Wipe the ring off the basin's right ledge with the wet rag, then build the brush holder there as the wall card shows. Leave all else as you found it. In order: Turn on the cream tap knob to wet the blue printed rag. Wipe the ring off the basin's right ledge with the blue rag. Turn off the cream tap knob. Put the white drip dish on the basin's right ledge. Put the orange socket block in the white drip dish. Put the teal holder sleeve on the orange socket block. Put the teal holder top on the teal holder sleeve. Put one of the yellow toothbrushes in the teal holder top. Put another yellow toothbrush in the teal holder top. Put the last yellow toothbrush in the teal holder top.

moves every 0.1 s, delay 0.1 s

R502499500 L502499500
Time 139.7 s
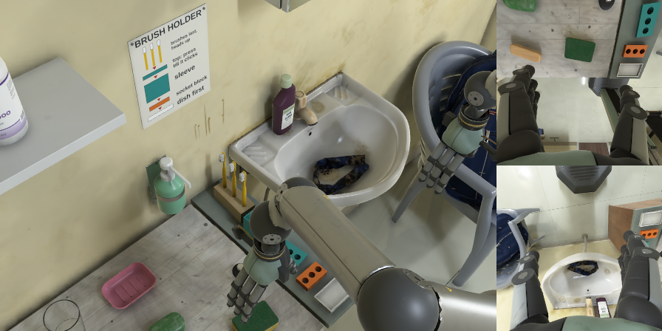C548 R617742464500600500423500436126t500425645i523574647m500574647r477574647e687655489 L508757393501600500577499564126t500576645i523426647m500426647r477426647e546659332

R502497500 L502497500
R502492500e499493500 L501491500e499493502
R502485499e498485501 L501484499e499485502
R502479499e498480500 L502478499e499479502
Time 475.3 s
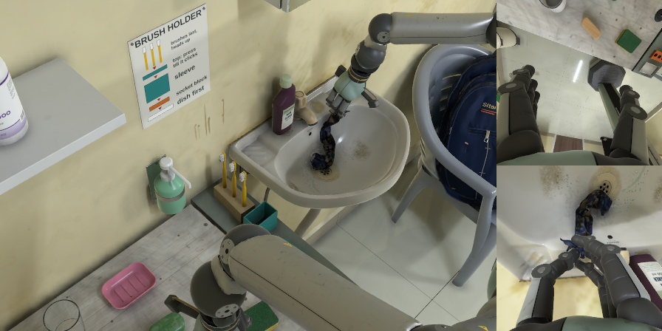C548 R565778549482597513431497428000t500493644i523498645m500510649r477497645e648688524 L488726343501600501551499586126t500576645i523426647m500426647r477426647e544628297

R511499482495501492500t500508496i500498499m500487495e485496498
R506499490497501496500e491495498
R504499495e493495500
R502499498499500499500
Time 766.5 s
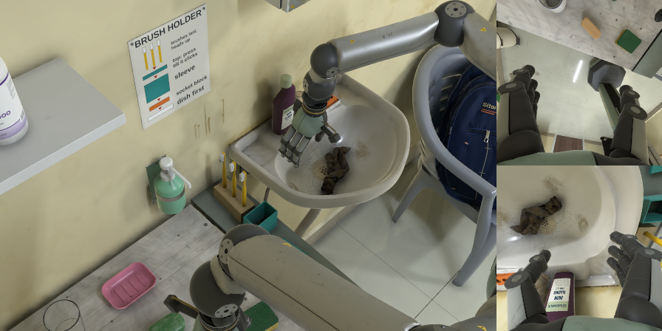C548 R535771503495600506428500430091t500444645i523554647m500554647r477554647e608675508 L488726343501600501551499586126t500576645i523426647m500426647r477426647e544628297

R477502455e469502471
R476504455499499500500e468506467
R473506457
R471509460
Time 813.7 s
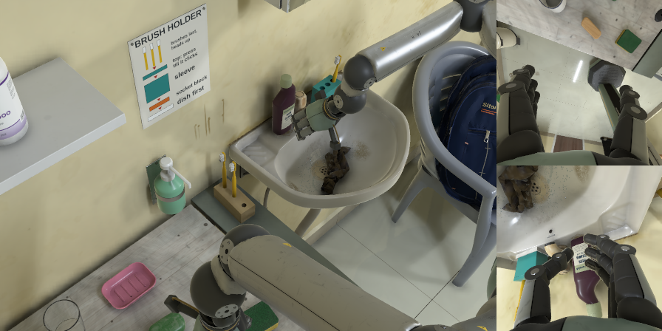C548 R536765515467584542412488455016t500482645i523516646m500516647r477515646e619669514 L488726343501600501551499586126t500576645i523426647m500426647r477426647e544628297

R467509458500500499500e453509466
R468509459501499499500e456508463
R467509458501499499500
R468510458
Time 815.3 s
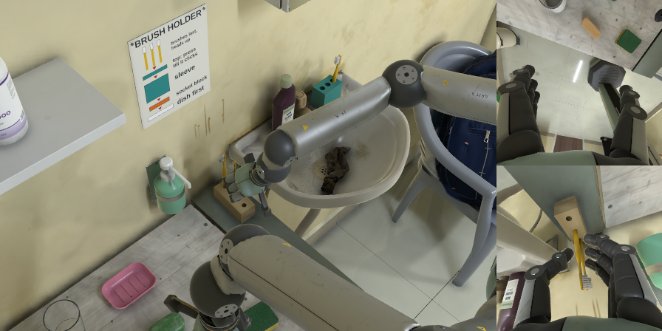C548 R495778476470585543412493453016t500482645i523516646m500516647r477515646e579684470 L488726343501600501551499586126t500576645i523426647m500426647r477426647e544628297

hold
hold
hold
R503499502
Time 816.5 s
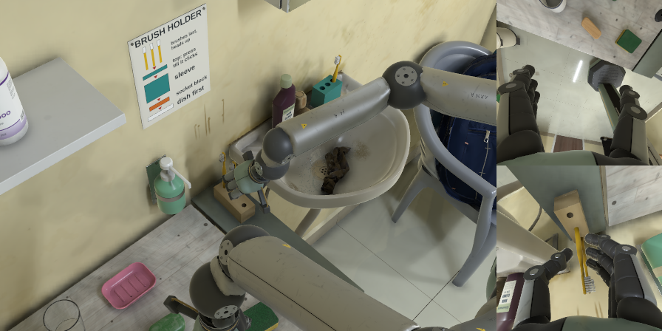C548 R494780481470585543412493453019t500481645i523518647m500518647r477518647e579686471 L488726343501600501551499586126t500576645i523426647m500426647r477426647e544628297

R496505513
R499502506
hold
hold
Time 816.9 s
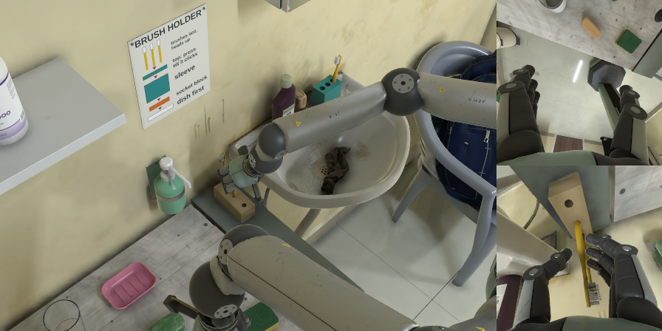C548 R492783487471586543412493453020t500480645i523518647m500518647r477518646e579689470 L488726343501600501551499586126t500576645i523426647m500426647r477426647e544628297

hold
Rt500502500i500498500m500497500r500499501
Rt500505500i500495500m500494500r500496501
Ri500494500r500495500
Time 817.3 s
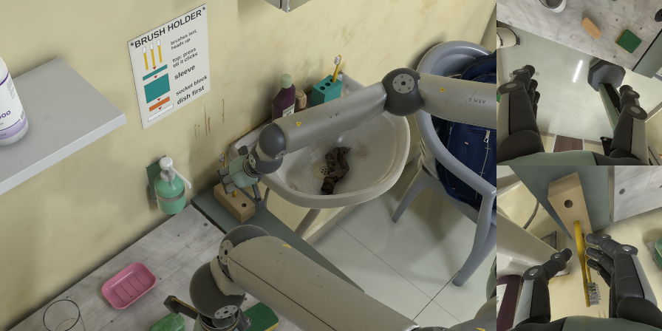C548 R492783487470585543412493453020t500480645i523518647m500518647r477518646e579689470 L488726343501600501551499586126t500576645i523426647m500426647r477426647e544628297

Rt500505500i500494500m500494500r500494500
Rt500505500i500494500m500494500r500494500
Rt500505500i500494500m500494500r500494500
Rt500500499i500494500m500499500r500494500
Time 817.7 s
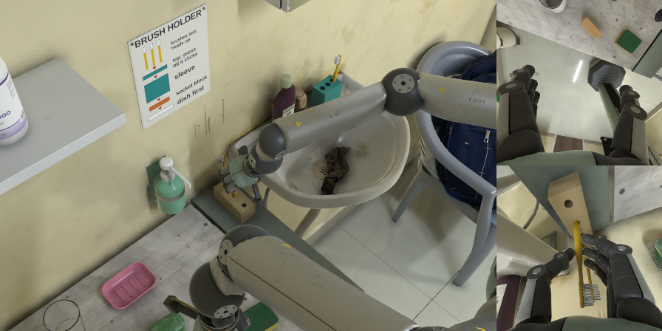C548 R492783487470585543412493453009t500485645i523512647m500512647r477513647e579689470 L488726343501600501551499586126t500576645i523426647m500426647r477426647e544628297

Ri500494500m500499499r500494500
Rt500504499i500499499m500495498r500499499
Rt500508498i500499499m500493498r500499499
Rt500511497i500498498m500492498r500498498
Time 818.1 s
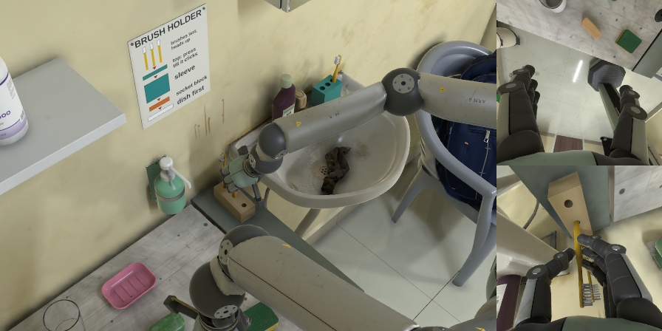C548 R492783487470585543412493453009t500485645i523506647m500512648r477507647e579689470 L488726343501600501551499586126t500576645i523426647m500426647r477426647e544628297

Ri500498499
Rt500508497m500490496
hold
hold
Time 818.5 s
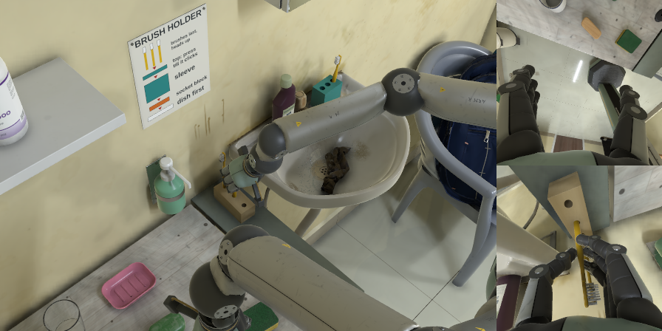C548 R492783487470585543412493453006t500488645i523504645m500513649r477505645e579689470 L488726343501600501551499586126t500576645i523426647m500426647r477426647e544628297

R502490501
R502479500
R503464499
R504453496
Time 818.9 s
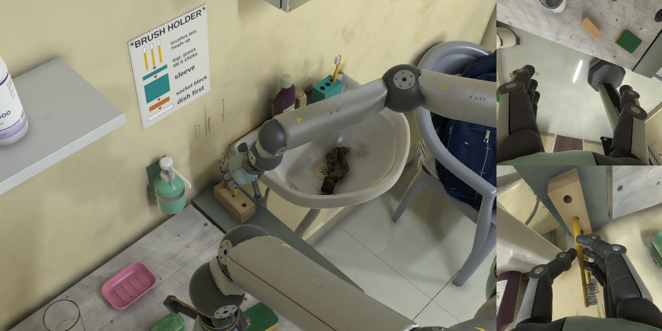C548 R491779487470585543412493453006t500488645i523504645m500513648r477505645e580687471 L488726343501600501551499586126t500576645i523426647m500426647r477426647e544628297

R505453485e500472498
R508462472e498475491
R512473470
R516482478500501500500
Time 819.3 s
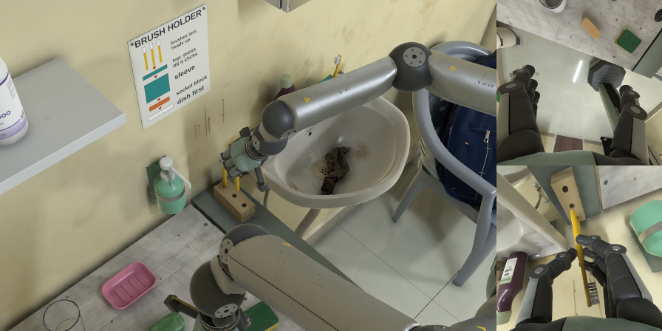C548 R493761480470585543412492453006t500488645i523504645m500513648r477505645e580674472 L488726343501600501551499586126t500576645i523426647m500426647r477426647e544628297

R523487500e509484514
R530489523e517478527
R535490538500501500500
R537490543
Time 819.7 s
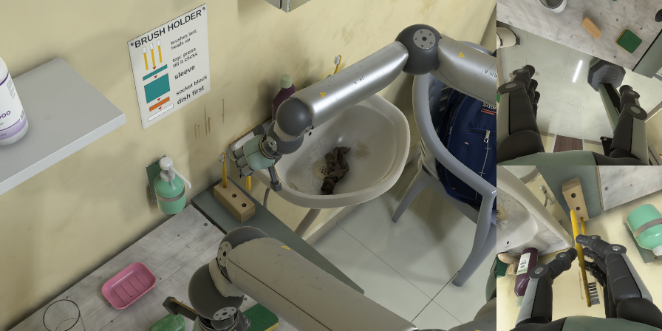C548 R502754479470585543412492454006t500488645i523504645m500513648r477505645e585666479 L488726343501600501551499586126t500576645i523426647m500426647r477426647e544628297

R537490543
R536489542e533491536
R536489541t500506498m500488496e535489532
R536490542501501500500
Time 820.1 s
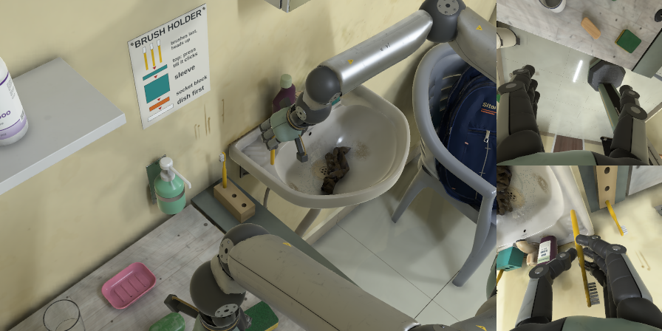C548 R517750498470585543411492454006t500488645i523504645m500513648r477505645e599661497 L488726343501600501551499586126t500576645i523426647m500426647r477426647e544628297

R536490543
R536489543
R536489544e542496524
R535490543e541497520
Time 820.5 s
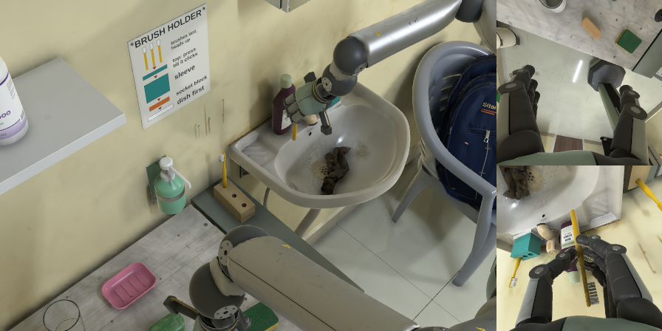C548 R533746516470585544411492455006t500488645i523504645m500512649r477505645e618658510 L488726343501600501551499586126t500576645i523426647m500426647r477426647e544628297

R535489543500501500500
R534488543
R533487545
R532487545
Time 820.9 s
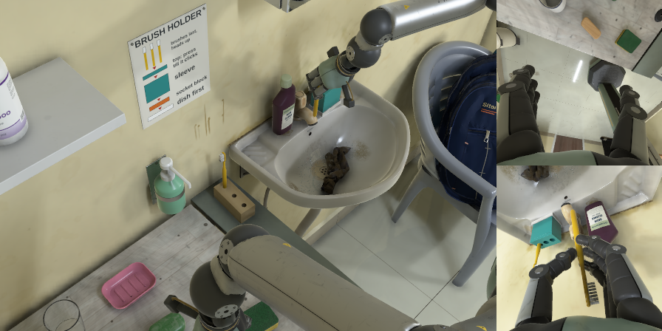C548 R547741535471585544411492456006t500488645i523504645m500512649r477505645e637658519 L488726343501600501551499586126t500576645i523426647m500426647r477426647e544628297

R530488544501501500500
R525490539
R514495529
R503500518
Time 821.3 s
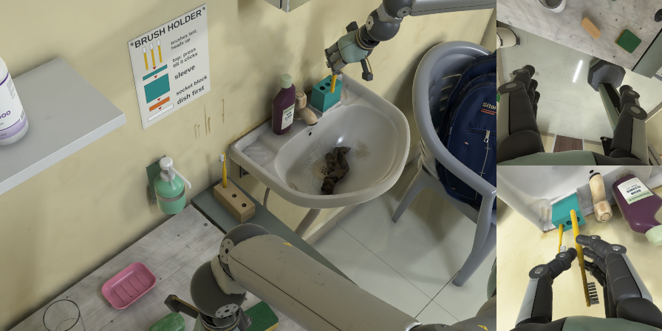C548 R560736554471585545410492456006t500488645i523504645m500512649r477505645e653660522 L488726343501600501551499586126t500576645i523426647m500426647r477426647e544628297

R499502510
R500501504
hold
hold
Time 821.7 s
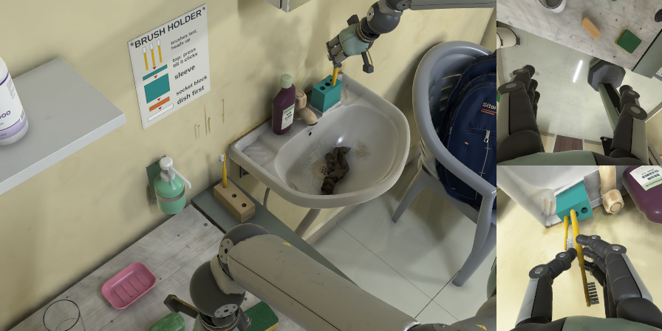C548 R560737560471585545410493456006t500488645i523504645m500512649r477505645e654662523 L488726343501600501551499586126t500576645i523426647m500426647r477426647e544628297

hold
hold
hold
hold
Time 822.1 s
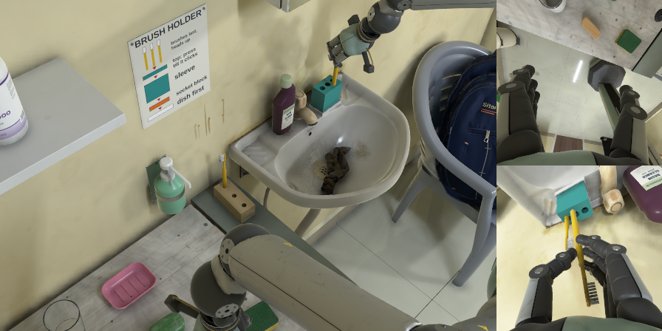C548 R561737560471584545410493456006t500488645i523504645m500512649r477505645e654662523 L488726343501600501551499586126t500576645i523426647m500426647r477426647e544628297

R500499498
R499499498
R500500498
hold
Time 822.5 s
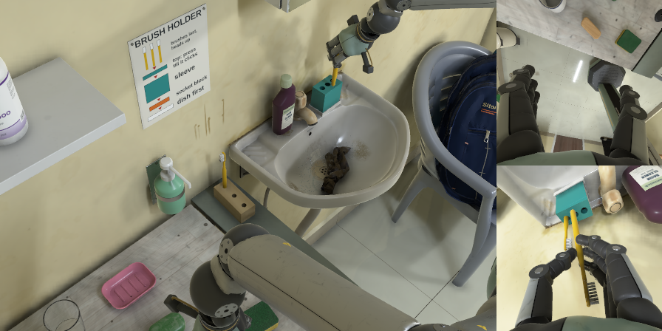C548 R560737559471584545410493456006t500488645i523504645m500512649r477505645e653661523 L488726343501600501551499586126t500576645i523426647m500426647r477426647e544628297

R501499499
hold
R499499500
R494499504502500499500
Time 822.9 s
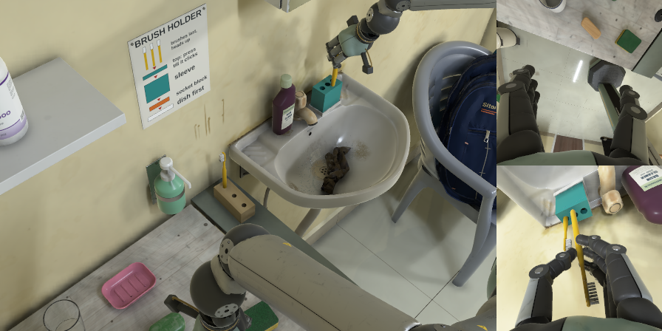C548 R560737559471584545410493456006t500488645i523504645m500512649r477505645e653662523 L488726343501600501551499586126t500576645i523426647m500426647r477426647e544628297

R490499506504500498500
R490500504505500497500t500505498m500488495
R493502501504500498500
R498504500502500499500
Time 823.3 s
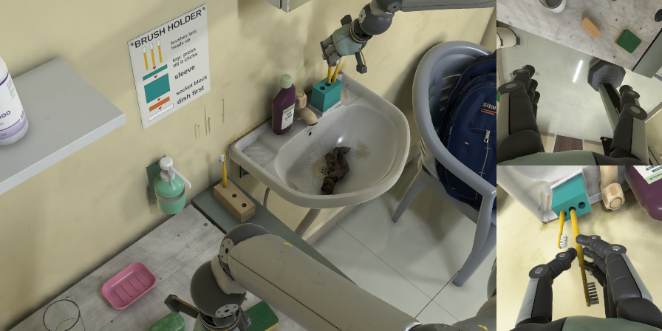C548 R556737561473583549410497456006t500488645i523504645m500512648r477505645e647661522 L488726343501600501551499586126t500576645i523426647m500426647r477426647e544628297

R502507500e494500499
R503511501
R503517501
R503524502
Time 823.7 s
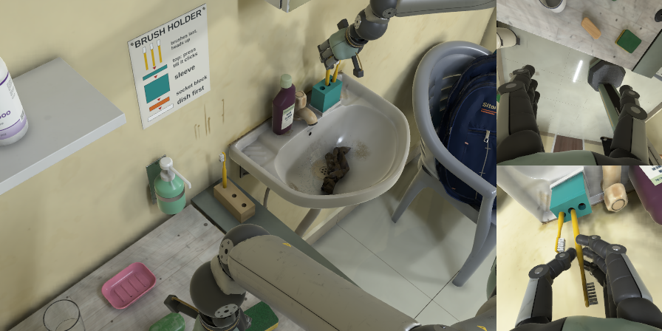C548 R555741562474582550410499456006t500488645i523504645m500512648r477505645e645661522 L488726343501600501551499586126t500576645i523426647m500426647r477426647e544628297

R503526503499500501500
R505523504496500505500
R507519504493500507500
R506515503495500506500
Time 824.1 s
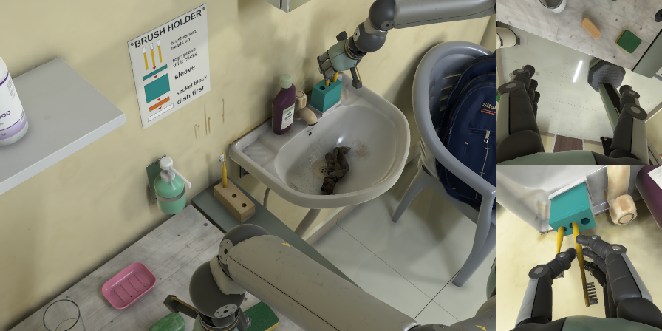C548 R556752563472583548410495456006t500488645i523504645m500512648r477505645e647667523 L488726343501600501551499586126t500576645i523426647m500426647r477426647e544628297

R503514502497500503500
R501512500498499502500
R500508499498499502500
R501504499499500502500
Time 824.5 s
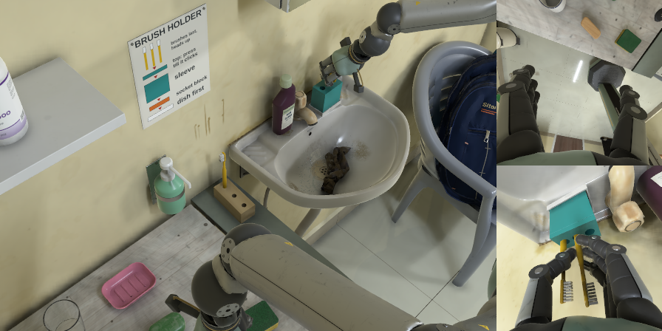C548 R558758564467584543411487457006t500488645i523504645m500512648r477505645e651671524 L488726343501600501551499586126t500576645i523426647m500426647r477426647e544628297

hold
hold
hold
hold
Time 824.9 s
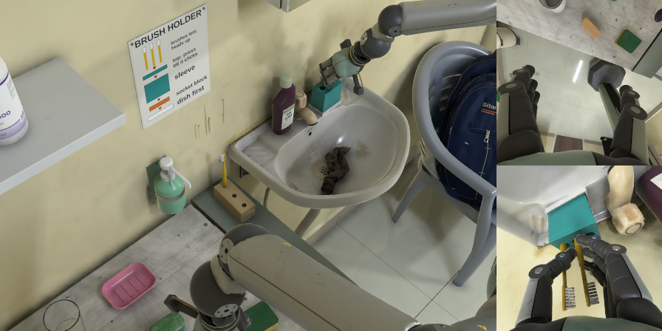C548 R558759564466584542411486457006t500488645i523504645m500512648r477505645e652672524 L488726343501600501551499586126t500576645i523426647m500426647r477426647e544628297

Rm500489495
Rt500502499m500495498
Rt500499500m500501500
Ri500501500r500501500
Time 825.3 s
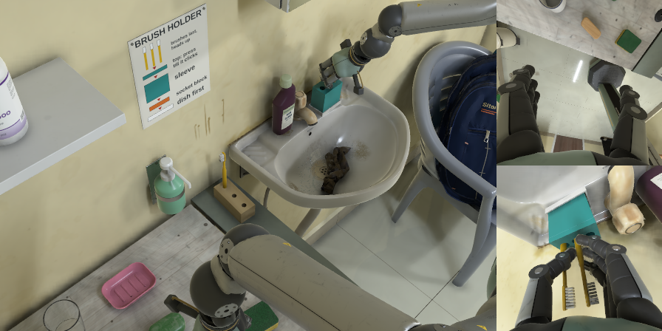C548 R558759564466584542411486457007t500487645i523504645m500512648r477505645e652672524 L488726343501600501551499586126t500576645i523426647m500426647r477426647e544628297

Rt500499500m500501500
Rt500499500i500502500r500502500
Rt500498500i500503500m500502500r500503500
Rt500494500i500508501m500506499r500507501
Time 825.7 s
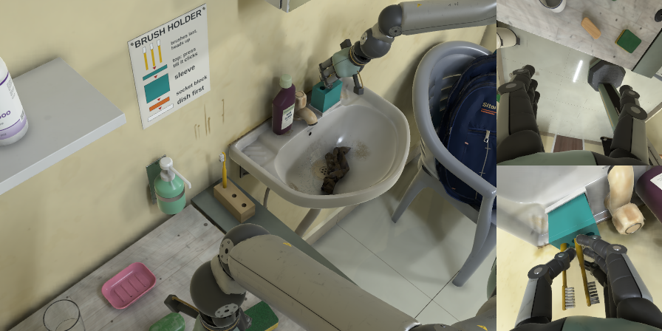C548 R558759564466584542411486457010t500486645i523505645m500514649r477506645e652672524 L488726343501600501551499586126t500576645i523426647m500426647r477426647e544628297

Rt500493500i500509501m500504499r500508501
Rt500493500i500508501m500502499r500507501
Rt500495499m500499499
Ri500503500r500503500
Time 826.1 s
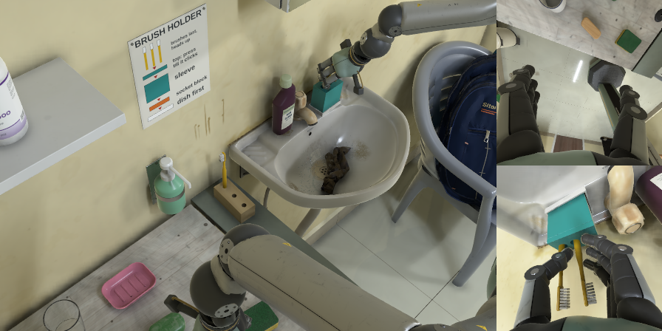C548 R558759564466584542411486457019t500481645i523513646m500518648r477513646e652672524 L488726343501600501551499586126t500576645i523426647m500426647r477426647e544628297

hold
Ri500503500r500501500
Ri500503501
R504498494t500499501m500499500e498497500
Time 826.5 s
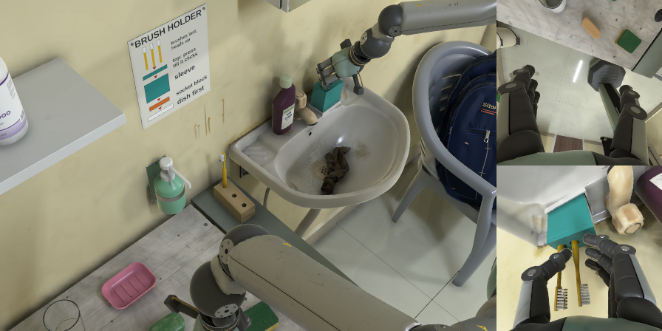C548 R558759564466584542411486457020t500479644i523515646m500517647r477516646e652672524 L488726343501600501551499586126t500576645i523426647m500426647r477426647e544628297

R506496486e501496500
R509492475t500501501i500500501e506495500
R513489465500500499500t500503501i500499500
R503492461t500504500
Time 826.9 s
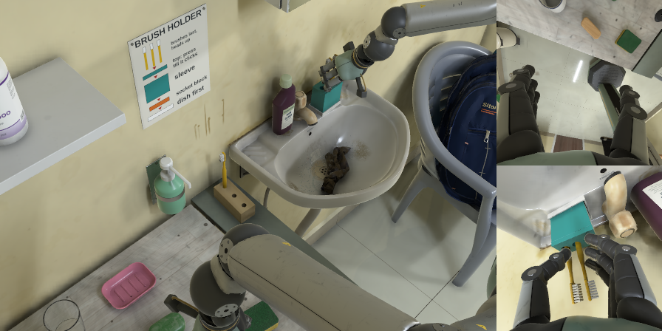C548 R560758558466584542411486457020t500478645i523517647m500516647r477516646e655670524 L488726343501600501551499586126t500576645i523426647m500426647r477426647e544628297

R487500461500499499500
R473507460500499498500e459496494
R466511459e448495490
R464511458500500499500
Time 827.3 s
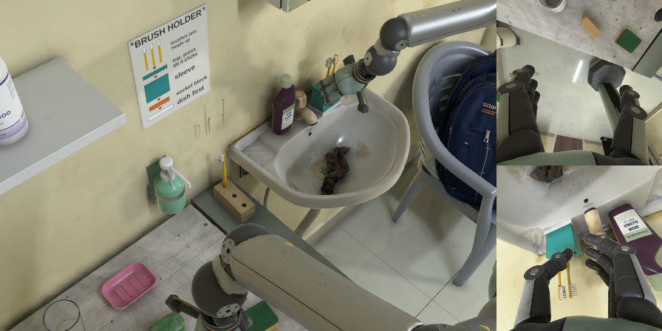C548 R556757541467584542411487456016t500482645i523517647m500516647r477516646e647668523 L488726343501600501551499586126t500576645i523426647m500426647r477426647e544628298

R465510459500499499500
R466510458500499499500
R466510459e448506477
R465511460501499499500e449506473
